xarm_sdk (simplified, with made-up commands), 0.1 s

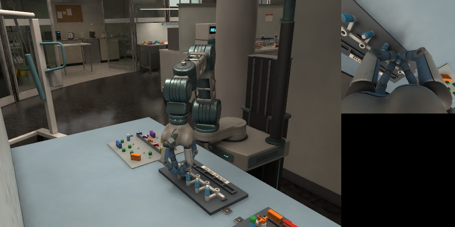R 522 256 53, 0 0 -100, 2 -100 0, 24, tips 0 -21 157, 22 0 157, 0 23 157, -22 0 157. Base. Camera 928 916 502, -47 -82 -32, -86 51 -3
arm.set_servo_cartesian([521.6, 255.6, 52.5, 179.8, 0.1, 1.0])
arm.set_gripper_position(128)
arm.move_thumb(0.0, -20.5, 156.5)
arm.move_index(22.2, 0.0, 157.3)
arm.move_middle(0.0, 22.7, 157.2)
arm.move_ring(-22.5, 0.0, 157.4)
base.move(0.0, 0.0, 0.0)

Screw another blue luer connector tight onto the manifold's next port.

arm.set_servo_cartesian([521.6, 255.7, 56.4, 179.7, 0.1, 1.0])
arm.set_gripper_position(144)
arm.move_thumb(0.0, -22.7, 157.2)
arm.move_index(22.1, 0.0, 157.2)
arm.move_middle(0.0, 22.6, 157.8)
arm.move_ring(-22.1, 0.0, 157.3)
